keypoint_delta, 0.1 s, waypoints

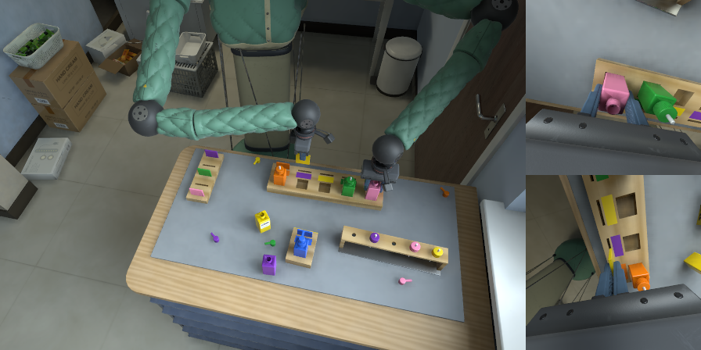R 87 1019 777, 0 100 0, -23 0 -97, 4. L 323 1071 671, 0 100 0, -98 0 21, 39. Base. Camera 1159, -4 82 57, 100 5 0

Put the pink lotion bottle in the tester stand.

R500500500499500496501500504 L501507500503500499495500501 B500500500
